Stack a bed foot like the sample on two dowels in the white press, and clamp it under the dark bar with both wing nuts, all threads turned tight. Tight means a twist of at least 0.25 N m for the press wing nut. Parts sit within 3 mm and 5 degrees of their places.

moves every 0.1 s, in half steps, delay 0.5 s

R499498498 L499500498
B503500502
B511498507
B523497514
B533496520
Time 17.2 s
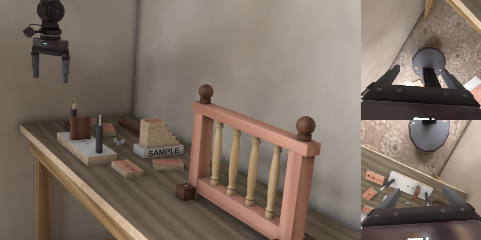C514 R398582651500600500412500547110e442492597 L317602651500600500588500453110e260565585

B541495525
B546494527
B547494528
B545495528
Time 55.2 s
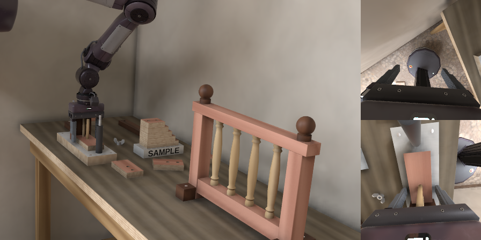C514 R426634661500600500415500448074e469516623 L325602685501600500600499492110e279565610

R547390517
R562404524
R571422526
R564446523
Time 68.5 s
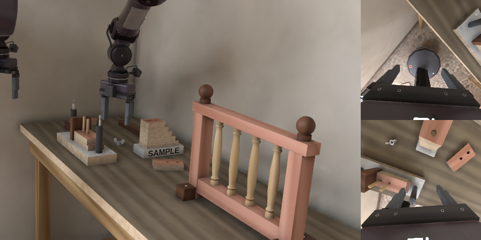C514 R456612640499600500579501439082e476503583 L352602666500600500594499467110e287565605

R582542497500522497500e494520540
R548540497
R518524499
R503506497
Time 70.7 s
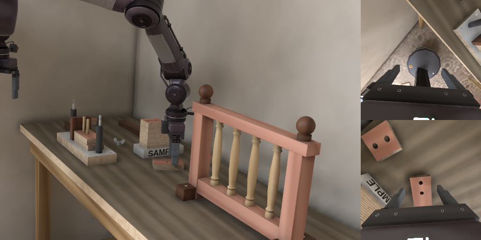C514 R501638635499600500511500401085e474517586 L352602666500600500594499467110e287565605

R497498500500500500490
R497498500500500500490
R497498500500500500490
hold
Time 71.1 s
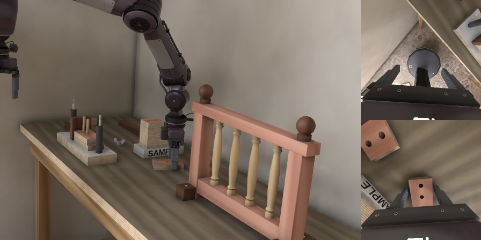C514 R501642634500600501511501401063e473520588 L352602666500600500594499467110e287565605

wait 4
R486472500500476500500
R467446501499450499500
R436436504499426499500
R404438509500406500500
R390442514500396500500
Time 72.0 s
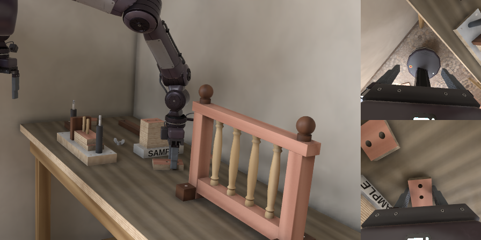C514 R501642635500600500511500401055e473520588 L352602666500600500594499467110e287565605

R386446521499390501500
R390450537499388501500
R395450551500388500500
R401450560500394500500
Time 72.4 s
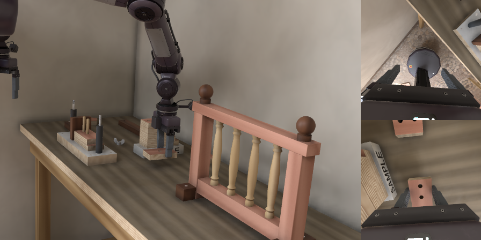C514 R491631636500600500553500415055e475512584 L352602666500600500594499467110e287565605

R405450567499402501500
R411450570499424501500
R418454568500448500500
R437464555500474500500
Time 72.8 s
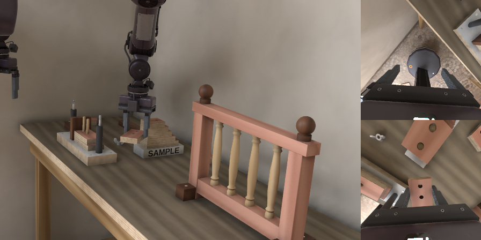C514 R470621641500600500596500472055e476504584 L352602666500600500594499467110e287565605

R456474538500492500500
R477486520
hold
hold
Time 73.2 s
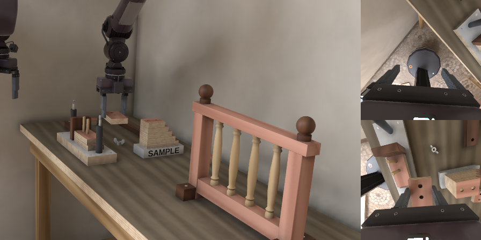C514 R447609657500600500588500547055e473498600 L352602666500600500594499467110e287565606

hold
hold
hold
hold
